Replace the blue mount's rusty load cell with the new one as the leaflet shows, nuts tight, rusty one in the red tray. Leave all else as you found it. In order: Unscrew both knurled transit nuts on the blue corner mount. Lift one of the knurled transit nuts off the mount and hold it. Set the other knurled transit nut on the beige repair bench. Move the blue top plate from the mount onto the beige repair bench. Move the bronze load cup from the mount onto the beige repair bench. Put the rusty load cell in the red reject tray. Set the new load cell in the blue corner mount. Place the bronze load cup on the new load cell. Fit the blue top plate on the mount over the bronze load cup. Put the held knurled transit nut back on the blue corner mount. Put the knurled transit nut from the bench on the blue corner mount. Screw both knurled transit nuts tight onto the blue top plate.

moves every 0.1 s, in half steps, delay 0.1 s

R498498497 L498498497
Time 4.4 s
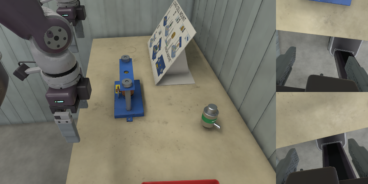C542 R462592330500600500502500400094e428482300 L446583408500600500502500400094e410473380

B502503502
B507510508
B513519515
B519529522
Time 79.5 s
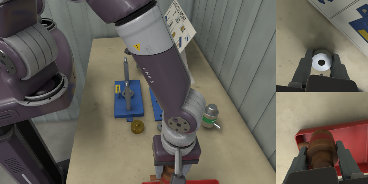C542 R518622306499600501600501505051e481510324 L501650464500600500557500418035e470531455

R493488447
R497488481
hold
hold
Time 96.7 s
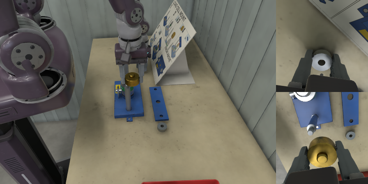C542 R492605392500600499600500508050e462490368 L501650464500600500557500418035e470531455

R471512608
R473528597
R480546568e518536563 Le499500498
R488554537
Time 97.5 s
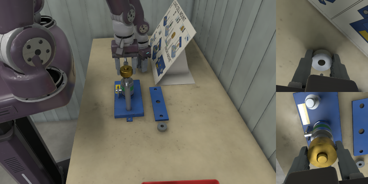C542 R486617413500600500600500508050e465500384 L501650464500600500557500418035e470531455

R497506499
R497516502
R497520499
R499518498
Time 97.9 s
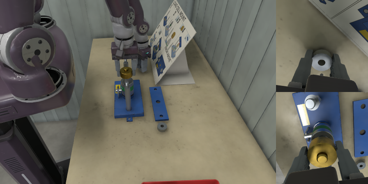C542 R486620413500600500600500508050e466502386 L501650464500600500557500418035e470531455

R499516498
R496516498
R497508499
hold
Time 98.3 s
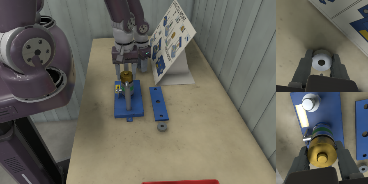C542 R486623413500600500600500508050e467504388 L501650464500600500557500418035e470531455

hold
R499496498
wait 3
R497498499500500500512
hold
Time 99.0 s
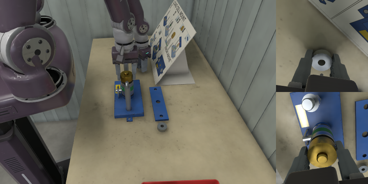C542 R486623413500600500600500508050e467504387 L501650464500600500557500418035e470531455

hold
hold
R499490498500500500510
R499464498
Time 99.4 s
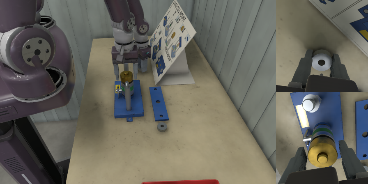C542 R486622413500600500600500508072e467504387 L501650464500600500557500418035e470531455

R508442497
R528438491
R552454485500500500504
R576486481
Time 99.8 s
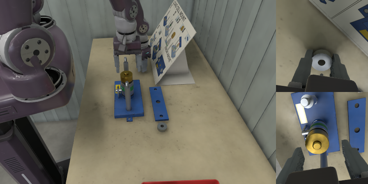C542 R492611412500600501600500509076e466497381 L501650464500600500557500418035e470531455

R589514479
R591530478
R585542480
R572560481
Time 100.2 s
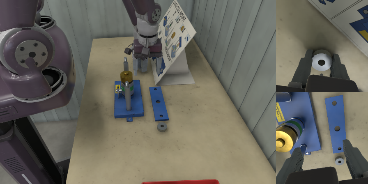C542 R511617408499600500600501509076e479504381 L501650464500600500557500418035e470531455

R554576484
R533588488
R516590494
R503580498
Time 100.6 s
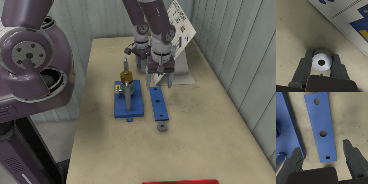C542 R519634406499600500600501509076e489519384 L501650464500600500557500418035e470531455

R499558498
R496530498
hold
hold
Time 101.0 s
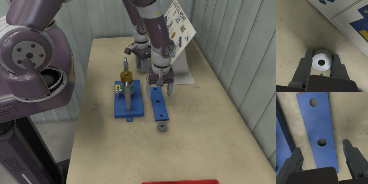C542 R519642406500600500600500508076e490525386 L501650464500600500557500418035e470531455

R499498498
R499506498
R499526498
R499542498
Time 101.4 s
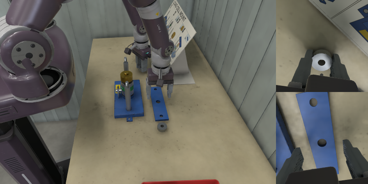C542 R519645406500600500600500509076e491527386 L501650464500600500557500418035e470531455

R499542498
R499530498
R499514498
hold
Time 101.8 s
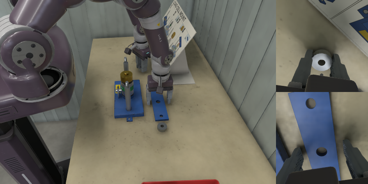C542 R519652406500600500600500509076e492533387 L501650464500600500557500418035e470531455

hold
R497498499500500500460
hold
hold
R499498498
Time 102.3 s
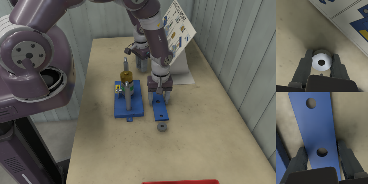C542 R519652406500600500600500509053e493533387 L501650464500600500557500418035e470531455

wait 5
R499498498
hold
hold
R499466498
R499432498
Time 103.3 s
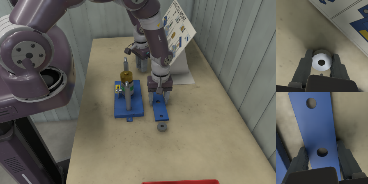C542 R519652406500600500600500508054e493533387 L501650464500600500557500418035e470531455

R501404502
R498390501
R498386501
R494390502
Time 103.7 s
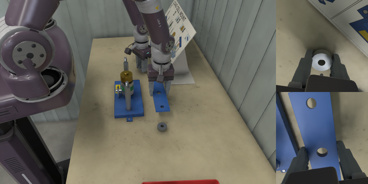C542 R519632406500600500600500508054e487515383 L501650464500600500557500418035e470531455

R479396504
R459406510
R433428515
R415450520
